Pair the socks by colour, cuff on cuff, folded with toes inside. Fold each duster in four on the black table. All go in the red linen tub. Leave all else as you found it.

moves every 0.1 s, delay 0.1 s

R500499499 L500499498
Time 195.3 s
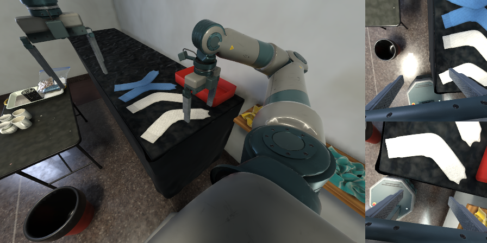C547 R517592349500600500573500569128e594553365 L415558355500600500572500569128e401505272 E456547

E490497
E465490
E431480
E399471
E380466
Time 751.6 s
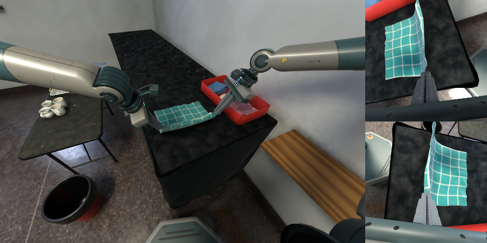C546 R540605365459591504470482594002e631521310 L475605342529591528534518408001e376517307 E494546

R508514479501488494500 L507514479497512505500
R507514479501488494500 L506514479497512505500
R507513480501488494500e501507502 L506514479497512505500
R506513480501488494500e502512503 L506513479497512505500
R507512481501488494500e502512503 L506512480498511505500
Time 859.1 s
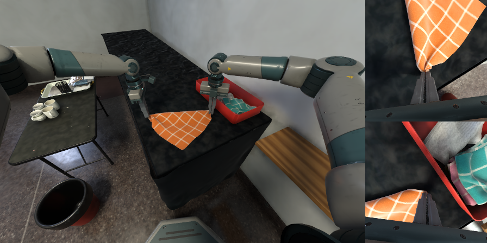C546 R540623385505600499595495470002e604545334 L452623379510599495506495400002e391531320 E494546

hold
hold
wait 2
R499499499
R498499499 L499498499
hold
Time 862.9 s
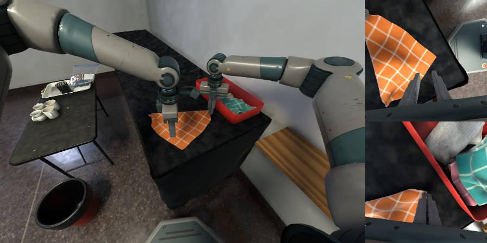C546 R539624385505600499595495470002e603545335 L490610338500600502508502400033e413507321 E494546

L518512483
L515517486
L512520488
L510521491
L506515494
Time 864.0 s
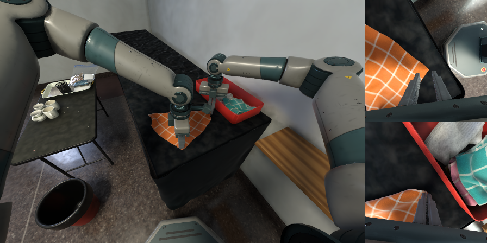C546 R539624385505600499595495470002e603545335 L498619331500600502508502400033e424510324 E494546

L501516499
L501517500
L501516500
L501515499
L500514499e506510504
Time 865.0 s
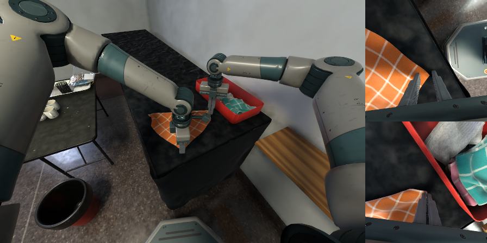C546 R539624385505600499595495470002e603545335 L499630331500600502508502400033e427517327 E494546

hold
L499502499500500500495
hold
L499502499
hold
L499502499499500500495
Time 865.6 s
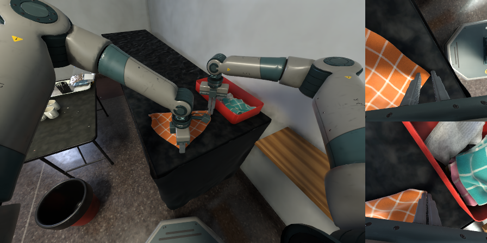C546 R539624385505600499595495470002e603546335 L499630332500600503508503400029e427517327 E494546

L499502500
L499502500499500500493
L499502501
L499502501500500500495
L499502503
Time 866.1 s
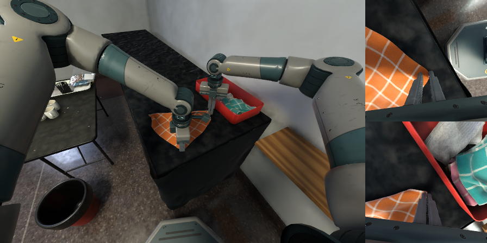C546 R539624385505600499595495470002e603546335 L499630332500600502508502400017e427517327 E494546

L499502503500500500496
L498502504
L498502504499500500497
L498502505
L499502504500500500503
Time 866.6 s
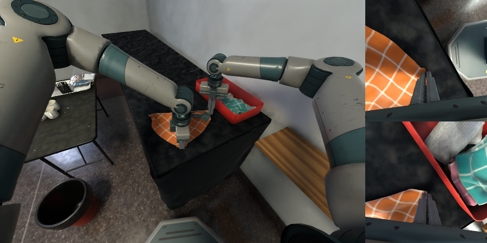C546 R539624385505600499595495470002e603546335 L499630334500600502508502400004e427517328 E494546

L499502503500500500495
hold
L499502501
hold
hold
hold
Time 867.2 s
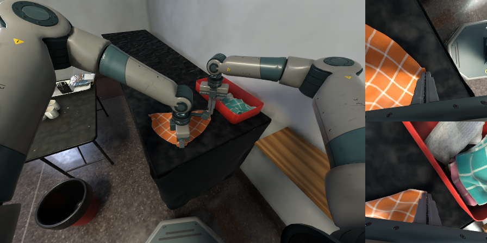C546 R539624385505600499595495470002e603546335 L499630335500600502508502400001e426518328 E494546

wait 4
R499491499498500502500 L497492500502497498500
R498484500496500504500 L496481501503494496500
R497477500495500506500 L494470501504491494500
R496474500495500506500 L493464502504490493500e475477486
R496472500495501506500 L492463503504489493500
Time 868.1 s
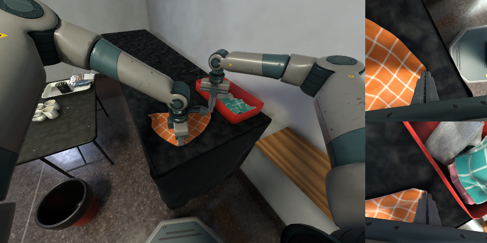C546 R538619385500600495595498470002e604545335 L498624335504600505514504401001e423515326 E494546

R495472501494501507500 L491463505504489493500
R496472502494501507500 L491463506503489493500
R495471502494500507500 L489463507503489493500
R494470502494500506500 L488463507503489494500
R494469502495501506500 L488464508504489494500e473482482
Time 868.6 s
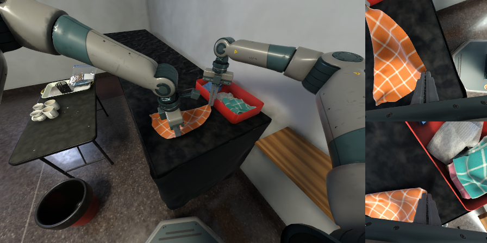C546 R537609386491599487595505469002e604542335 L494610338512599511529507405001e412506320 E494546

R493468503496506506500 L487463509504491494500e475482481
R493467503496511506500 L485464510505493495500
R492466505497515506500 L483463511505495496500
R491464505497517506500 L480463513505496496500
R490463506497518506500 L478463515505496496500
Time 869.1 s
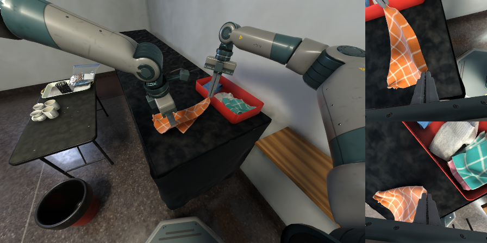C546 R535598388483597484591510461002e602539335 L490597342517597517539509408001e402499312 E494546

R489463507497518506500 L477463518505496496500
R488463508497518506500 L476463519505496496500
R488463508497518506500e493484500 L475464521505496496500e473495480
R488462509497518506500 L475464522505496496500
R488463510497518506500 L475465524505496496500
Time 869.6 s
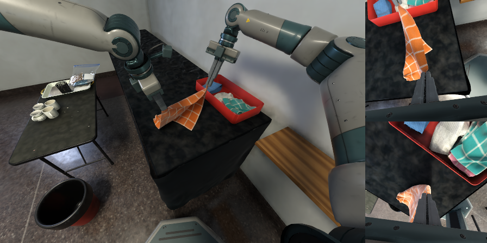C546 R530583391470594485577515438002e602534334 L480582350522594525545513412001e390496304 E494546

R488464511497518506500 L476466525505496497500
R488466512497518506500 L477467526505496497500
R488467513499516505500 L479468527505497498500
R488468513500515504500 L479470527505499498500
R487470514502513504500 L479470528505500499500e491502494
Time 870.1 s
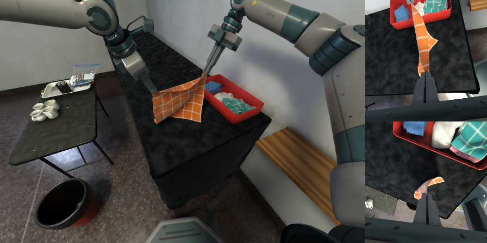C546 R527570396461591489561517422002e600528334 L472571359524592531549516415001e382496298 E494546

R487471516502513504500 L479471530505501499500e493502495
R487472517502512504500 L479471531505501499500
R487472519502512504500 L478472532504501499500
R485473520502512504500 L478473533504501500500
R485473521503512504500 L477474534504502500500
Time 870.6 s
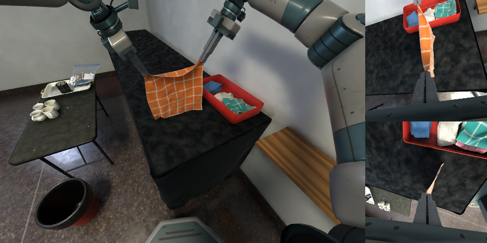C546 R521558403455589499544521413002e595523334 L464558372526589537549520415001e378496295 E494546

R485474521503512503500 L477475535505502500500e500505504
R484475522503512503500 L476475536505502499500
R484476523502512504500 L475476537505501499500
R484477522502512504500 L476477535505501500500
R489483517502509503500 L483484526
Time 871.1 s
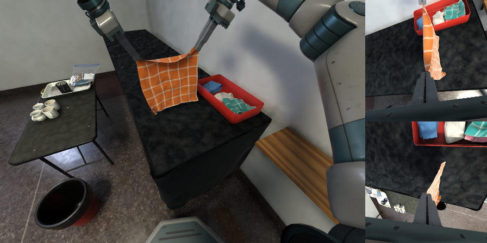C546 R516550411452587508531525408002e588519335 L455550385528587540547524415001e378498296 E494546

L491490515
hold
hold
hold
hold
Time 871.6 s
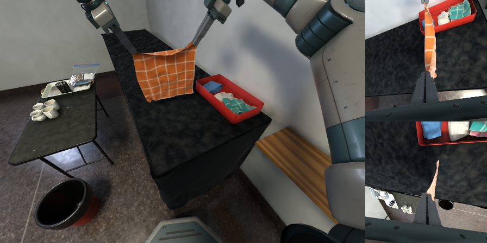C546 R513546416450586513523527406002e584517336 L451546392528586543546527415001e378500298 E494546

hold
hold
hold
hold
hold
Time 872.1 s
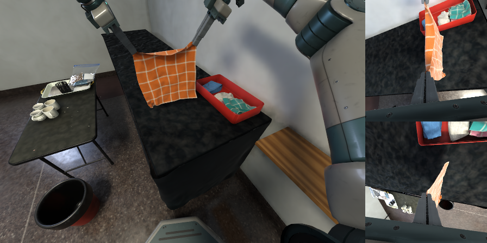C546 R513546416450586513523527406002e584517336 L451546392528586543546527415001e378500298 E494546

hold
hold
hold
hold
hold
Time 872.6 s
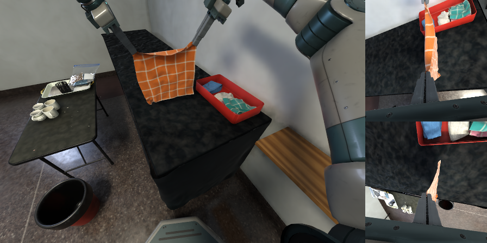C546 R513546416450586513523527406002e584517336 L451546392528586543546527415001e378500298 E494546

hold
hold
hold
hold
hold
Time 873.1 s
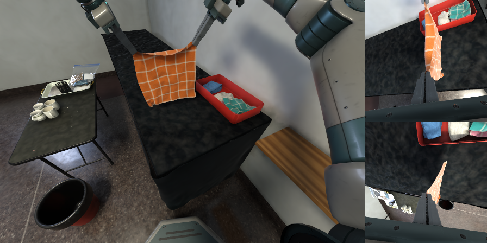C546 R513546416450586513523527406002e584517336 L451546392528586543546527415001e378500298 E494546

hold
hold
hold
hold
hold
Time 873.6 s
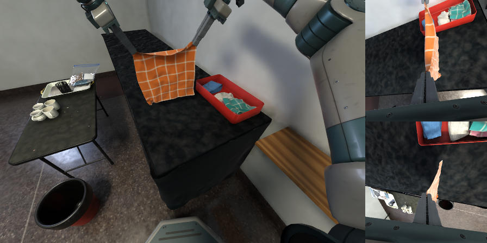C546 R513546416450586513523527406002e584517336 L451546392528586543546527415001e378500298 E494546

hold
hold
hold
hold
hold
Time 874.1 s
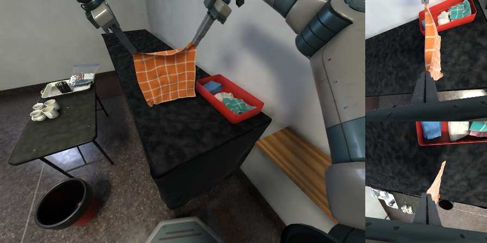C546 R513546416450586513523527406002e584517336 L451546392528586543546527415001e378500298 E494546

hold
hold
hold
hold
hold
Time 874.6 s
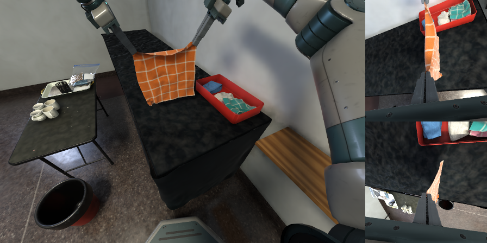C546 R513546416450586513523527406002e584517336 L451546392528586543546527415001e378500298 E494546

hold
hold
hold
hold
hold
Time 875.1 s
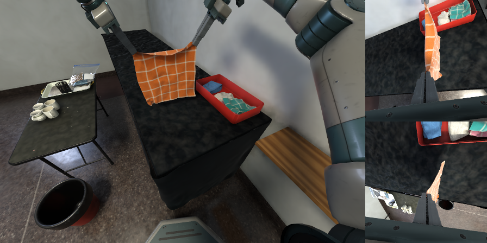C546 R513546416450586513523527406002e584517336 L451546392528586543546527415001e378500298 E494546

hold
hold
hold
hold
R500505502 L498505501
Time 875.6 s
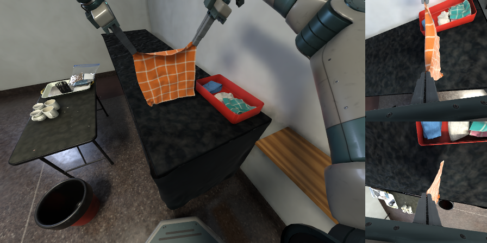C546 R513546416450586513523527406002e584517336 L451546392528586543546527415001e378500298 E494546

R500511504 L497511503
R500517506 L496516504e499508505
R500518506 L496518504e498508505
R500517504 L497517503e498508504
R501516501 L498517501e498509504
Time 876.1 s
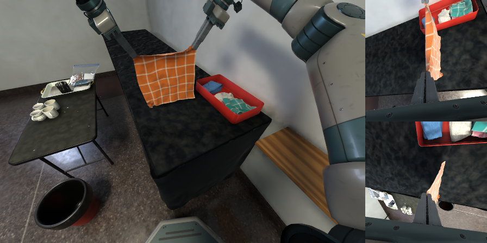C546 R513551418450586513523527406002e584519337 L450551393528586543546527415001e378501298 E494546

R501516500 L498516500e498509504
R501516499 L499516499e497509503
R502515497 L500514496e497507503
R503514494 L501514493e496506501
R504513490 L503513490e496505500
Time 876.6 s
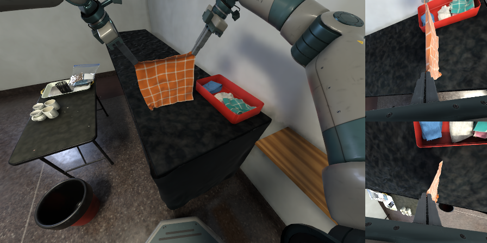C546 R513557418450586513523527406002e586523337 L449558393528586543546527416001e376504299 E494546

R505512487 L505512487e496504499
R506511484 L506511484e496503498
R507510483 L506510483e496502497
R508508481499500500500 L507508481e496500496
R508507479 L508507479e496500496
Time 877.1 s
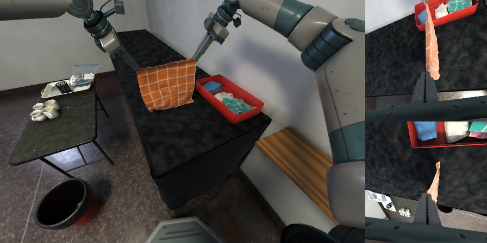C546 R515562413450586513522527407002e594525336 L451563388528586543546527416001e374505298 E494546

R509507478 L508507478e496499496
R509509477 L508509478e496500496
R509512477 L509512477e497500497
R509515477 L509515477e496502497
R509518477 L509519476e496503498
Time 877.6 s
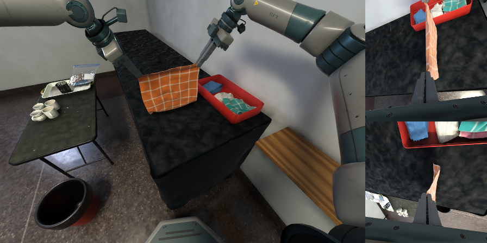C546 R518566406451586513522527406002e603527332 L454566381528586543546527416001e372504295 E494546

R509521476 L509521476e496504499
R509523476 L509523476e496505500
R509524476 L509523476e497505501
R509523476500500499500 L509524476499500500500e499504502
R509522476e517506491 L509523476498500500500
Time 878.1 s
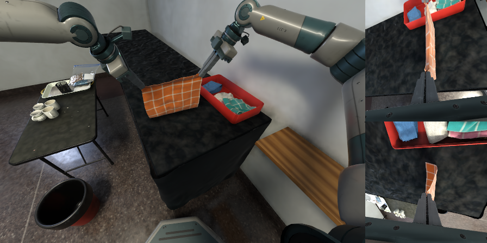C546 R521575397450586513522527406002e612531328 L458575372528586543546527416001e370505294 E494546

R510522476499499498500 L509523476498501501500
R509522475499499498500 L509522476498501501500
R509521475499499498500 L509522476498501501500
R509522476499499497500 L509521476497501501500
R509521476 L509521475
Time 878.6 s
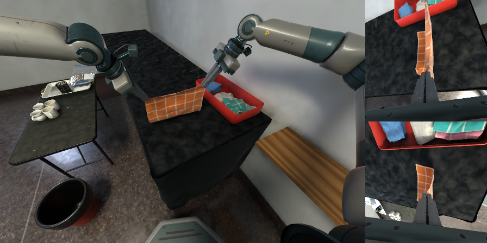C546 R525584388452587512524526406002e620534324 L461584363527587541545525415001e370506295 E494546

R509521476499499497500 L508520476498501501500
R509520477 L508520476498501501500e505502507
R509520477498499498500 L508520477498501501500e506502507
R509519478498499498500 L508520478497501501500
R508519478498499498500 L508520478497501500500
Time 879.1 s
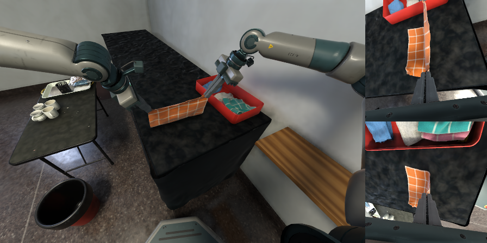C546 R528591380455589511525524406002e625537320 L464591355527589538544524413001e371507297 E494546

R508519479498499498500 L508519478497501499500
R508518479497499498500 L507518478497501499500
R508518479497499499500 L507518479497501499500
R507517479497498499500 L507517479497502499500
R508516479498495498500 L507517479497504501500
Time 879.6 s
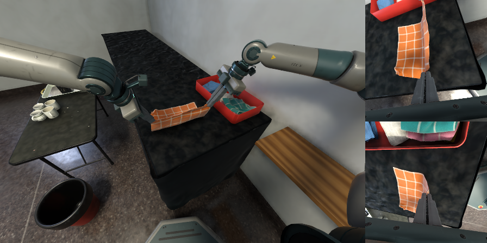C546 R531600371457590507527520406002e629540318 L468600347528590534543520412001e372510300 E494546

R508516479500492496500 L507516479497508503500
R508515478501490494500e502501499 L507515478497510504500e511501510
R508515478501489494500e501500499 L508515478497511505500
R508514479501489494500 L508515478497511505500
R508514479501488494500 L507515479497512505500
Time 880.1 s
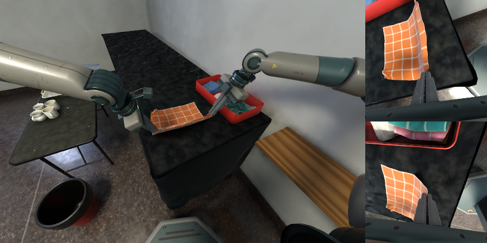C546 R534606364461592503537518409002e632542316 L470606339528592528534518408001e375511303 E494546

R509514480501488494500 L507514479497512505500
R508513480501488494500 L506513479497512505500
R508512481501489494500 L506512480497512505500
R507511481501489494500 L506512480497511505500
R507511482501489494500 L506511481497510505500
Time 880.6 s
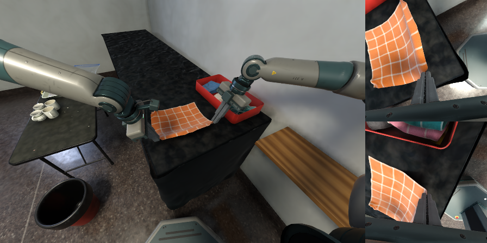C546 R537612356468595498553516417002e632543315 L473612331525595520516516403001e380512307 E494546

R507511482501490495500 L506511482498509505500
R506510483501491495500 L506510483498509504500
R506510484502492496500 L505510484498508504500e516500510
R506509484502492496500 L505510484498508504500
R506509485502492496500 L505510484498508504500
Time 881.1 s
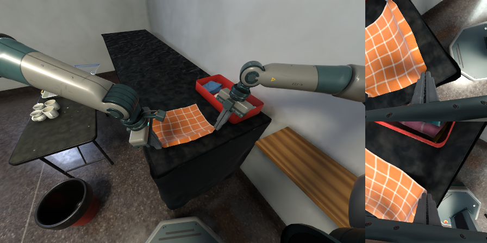C546 R540616350475597496564514425002e633543315 L476616325521597514504513401001e385512311 E494546

R505509485501492495500 L505509485498508504500
R505508486501493495500 L504508485498508504500
R504508486501493496500e496499503 L504508486498508504500
R504507487501493496500 L504507487498508503500
R503504490501494497500 L503505490
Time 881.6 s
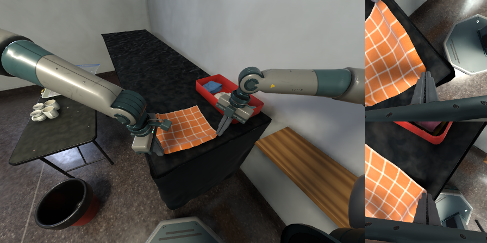C546 R542620344480598495572511432002e633544315 L478620319517598509492511401001e391512314 E494546

hold
L500501497500501501500
hold
R500499499
hold
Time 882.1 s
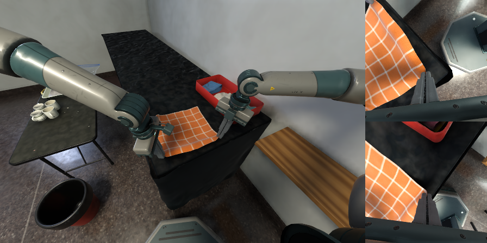C546 R542621342483598495575510435002e633544315 L478621318516598508489510401001e394513316 E494546

R500498500500501500500 L499498499
R499492501499504502500 L499492501500497498500
R498485504498507503500 L498485504501493496500
R498479506497510505500 L497479507501490494500
R497477508496511505500 L496477509501489493500
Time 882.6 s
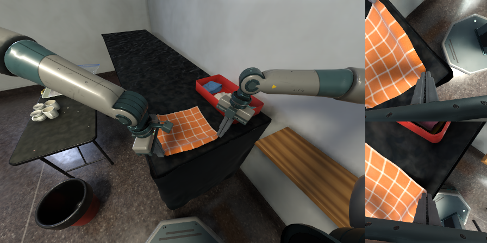C546 R542619343480598495572511431002e633544314 L478619318518598509493510401001e393512315 E494546

R496476510496512505500 L495477511501489493500
R495477512496512505500 L495477512501489493500
R495478512496513506500 L494478513501489493500e478495483
R495479513496512506500 L494479514501489493500e479496483
R495478514496511505500 L493479515500490494500
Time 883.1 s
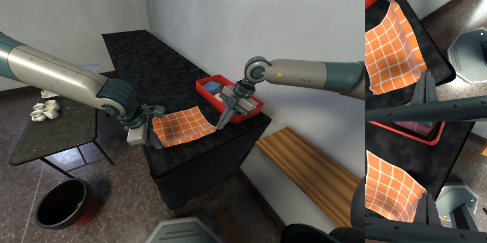C546 R541610348472596493559511420002e635542313 L477610323525596513508511401001e384510309 E494546

R494478516496510503500 L493479516500490495500
R493478518496509502500e492491507 L492479518499491495500
R492478521497509502500e489489509 L491479520499491495500
R491479523497509502500 L490478522499492496500
R490479523497509502500 L490479523499492496500
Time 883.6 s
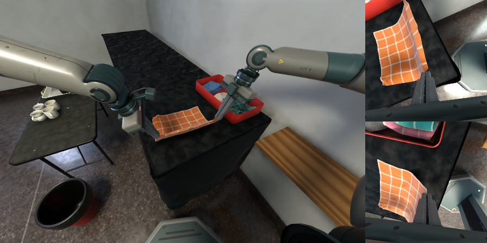C546 R539602355467594492548509413002e633539314 L474602330530594516522510403001e377509303 E494546

R490481525497509502500 L490481524498492496500
R489483525496508502500 L490484525498491496500
R489487526496508502500 L489487526498491496500
R489490526496508502500 L489490526499492496500e493505496
R489494525497506501500 L489494526498495497500
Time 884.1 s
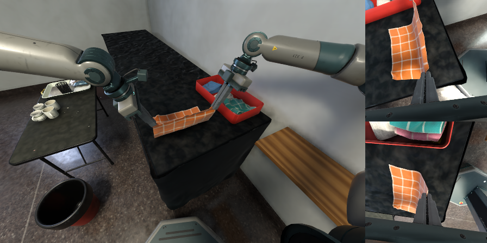C546 R535596365463592491537505407002e628537318 L470596340534593517533506406001e372510299 E494546

R490496525497503500500 L490496525498498497500
R490498525497500499500 L490498525497500498500
R490499525497499498500 L490499524497501498500
R492499518 L492499517
hold
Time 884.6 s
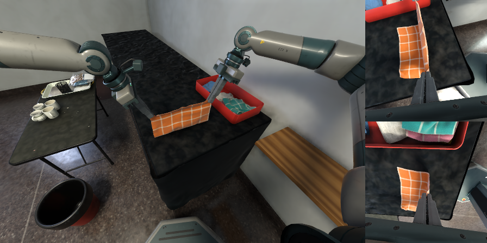C546 R531595374463592488535501406002e619537325 L467595349536592515535501406001e370513299 E494546

L498499503
hold
hold
hold
hold
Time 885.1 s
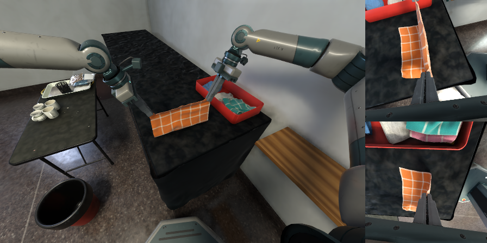C546 R530595376464592487535500406002e617537327 L466595352537592514535500406001e370515300 E494546

hold
hold
hold
hold
hold
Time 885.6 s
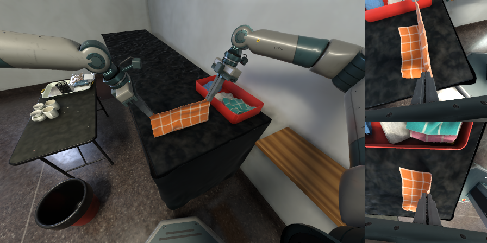C546 R530595376464592487535500406002e617537327 L466595352537592514535500406001e370515300 E494546

R500505505499503499500 L499505505498496501500
R500511512499506498500e489500507 L499511511497492501500
R500517517498509497500e486503509 L498517516496489502500e513502513
R499519519498510496500 L497519518496488502500e514503514
R498519518499510496500 L497518518497488502500e513503513
R497518516499510496500 L496518517497488502500e513504513
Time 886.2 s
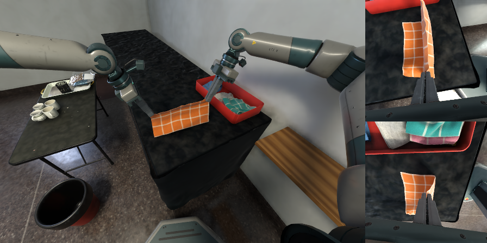C546 R530599381465593487528497404002e614537328 L466599356534593514543497410001e373515303 E494546

R497518515499511495500 L496518516496487502500
R496517514498511494500 L495518515495487502500
R495517514498512493500 L494517514494487503500
R495516513498512493500 L494516513494488503500
R494516513498512492500 L494516512493488503500
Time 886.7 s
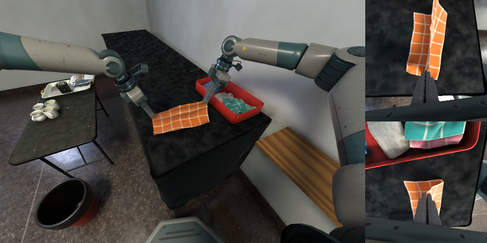C546 R529606387469595489514493401002e608538332 L464607363530595513558493419001e377517307 E494546

R495516512498512492500 L494516512493488503500
R495516512497512492500 L494516512493488504500
R495516512497512493500 L494516512493488504500
R495516513497513492500 L494516512493488504500e519507515
R495517513498513492500 L495516512492487504500e520508515
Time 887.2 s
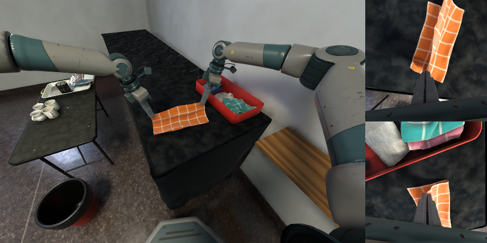C546 R527612392477597490499489401002e599539336 L462613368524597509569489429001e383519312 E494546

R494516513498513491500 L494517513492487504500e520509515
R494516513497513491500 L494517513492486504500
R495516512497513491500 L494516512492486504500
R495515511497513491500 L495515511492487504500
R496514509498512492500 L495514510493489504500
